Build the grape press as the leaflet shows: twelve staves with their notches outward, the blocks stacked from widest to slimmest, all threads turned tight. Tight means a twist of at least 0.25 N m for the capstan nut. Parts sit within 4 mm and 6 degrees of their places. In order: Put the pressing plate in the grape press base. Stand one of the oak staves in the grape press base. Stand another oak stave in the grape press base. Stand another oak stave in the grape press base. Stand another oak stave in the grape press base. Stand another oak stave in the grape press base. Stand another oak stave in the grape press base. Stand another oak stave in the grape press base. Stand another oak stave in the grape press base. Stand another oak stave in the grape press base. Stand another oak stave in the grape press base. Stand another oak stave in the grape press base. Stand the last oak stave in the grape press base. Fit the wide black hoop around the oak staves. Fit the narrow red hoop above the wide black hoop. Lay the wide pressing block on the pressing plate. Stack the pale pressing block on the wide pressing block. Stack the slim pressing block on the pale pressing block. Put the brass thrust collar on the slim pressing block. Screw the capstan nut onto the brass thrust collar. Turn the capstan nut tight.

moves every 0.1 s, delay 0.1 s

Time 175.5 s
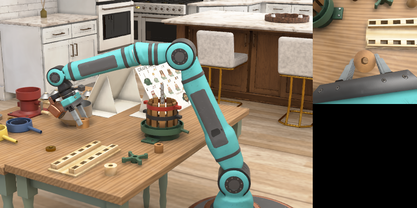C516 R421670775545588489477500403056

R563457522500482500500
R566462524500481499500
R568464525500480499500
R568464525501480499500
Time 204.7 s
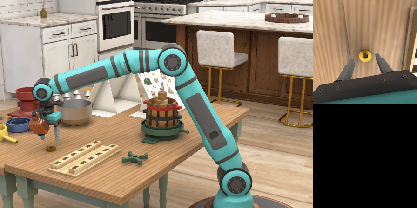C516 R384687758504599510594500466061

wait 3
R501498501
hold
hold
R502504502
R502511502500499501500
R502519502
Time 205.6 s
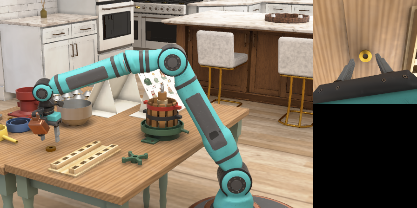C516 R384688758504599510594500466061

R502521501
R501519501
R501514501
R501507501
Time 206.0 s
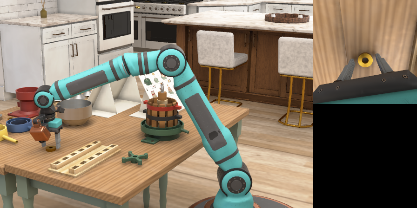C516 R384696759503599510594500467061

R502502500500500500460
R502499500500500500460
R501498500500500500460
R501498501500500500490
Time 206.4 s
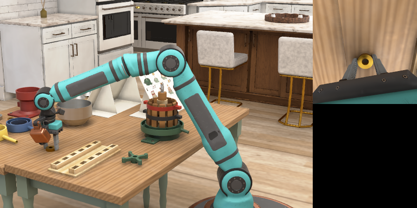C516 R384697758503599510594500467043

R501497501500500500490
R501491500500500500490
R502481500
R506464502
R514448506
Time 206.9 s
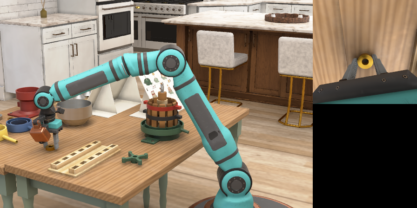C516 R384695758504599510594500467043

R527440511
R540441516
R552448521
R560455525500499500500
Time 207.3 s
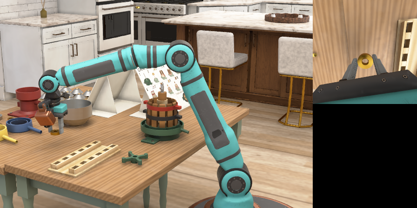C516 R392676762503599510594500467043

R565463526
R567468527
R569471527
R569472528500499499500
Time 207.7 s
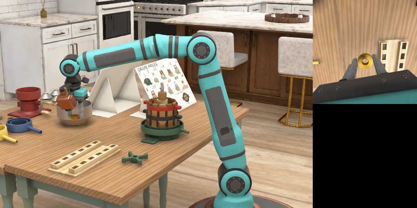C516 R414662771502599510595501468043

R569472528
R569472528
R569471527
R569471528
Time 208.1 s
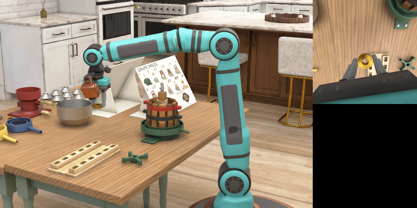C516 R441652782503600510595500469043

R569472528500499500500
R569472528
R569472527
R569472527501499499500
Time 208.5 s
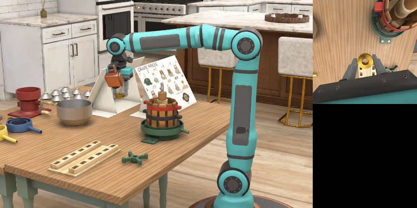C516 R462643790502600509595501470043

R569472527
R568472527
R565474525
R559479523
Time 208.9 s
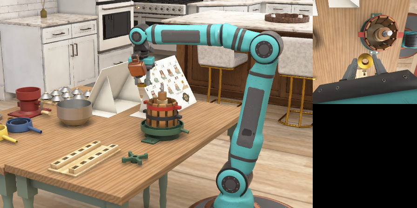C516 R486634800502600510596501471043

R548490519500499499500
R536501514
R521509509
R510510504
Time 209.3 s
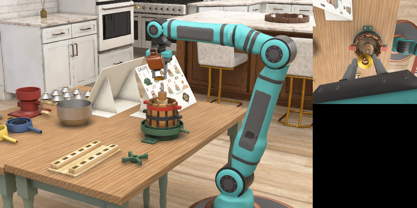C516 R504630807502600509596500472043

R503507501
hold
hold
hold
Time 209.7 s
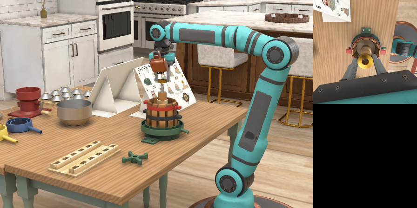C516 R506633808503599510596500472043

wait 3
R501499499
hold
hold
R501502498
R501506497
R501509496
R501510497
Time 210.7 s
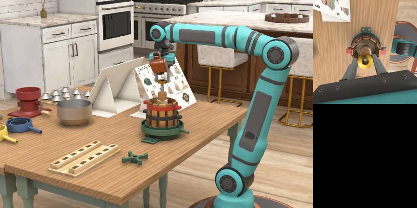C516 R506634808503599510596500472043

R501512499
R500514500
R500517500
R501517499
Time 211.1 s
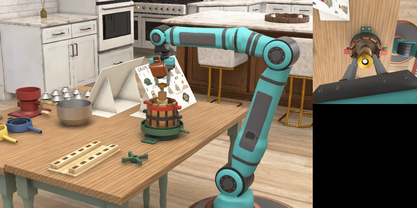C516 R506639807503599510596500472043

R501515499
R501511499501500501500
hold
R501502499
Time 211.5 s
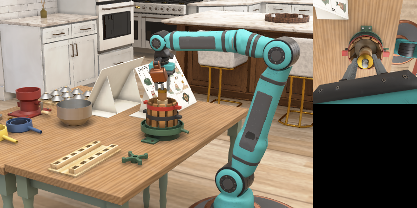C516 R506644807503599510596500472043

hold
hold
R501499499
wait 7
R501499499500500500513
hold
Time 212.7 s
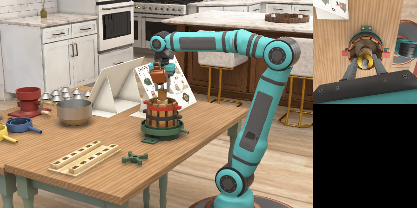C516 R506644807502599511596501472053

hold
hold
R501497500
R501492500
R500483499
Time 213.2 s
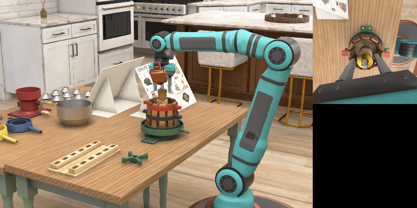C516 R506644807502599510596501472056

R499469496
R497460490
R493461477499501500500
R487473461498501500500
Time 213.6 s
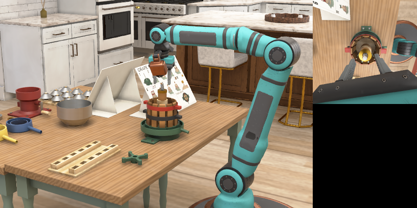C516 R505634805502599511596501472056

R482493446
R479511437498501501500
R478525433497501501500
R477532433
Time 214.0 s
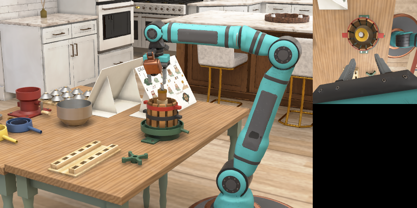C516 R498633784502600509595500470056

R477535433496500501500
R477536433496500501496
R478536433496501502500
R478537434
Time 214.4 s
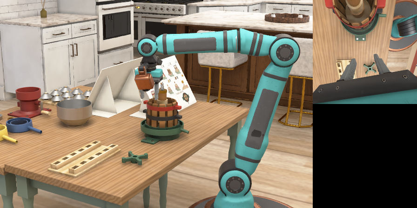C516 R490644764502600506595500470052

R478538435497501501500
R479540436497500501500
R480545439496500501500
R482550445
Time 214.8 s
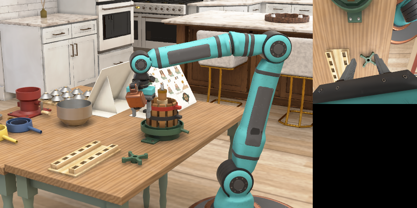C516 R483658741501600504595500469052

R486555455497501501500
R489555466
R494551479
R497542488
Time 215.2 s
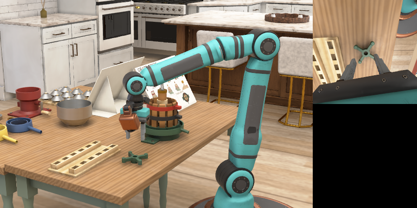C516 R477679725500600502595500468052

R500530495
R501519498
R501509500
hold
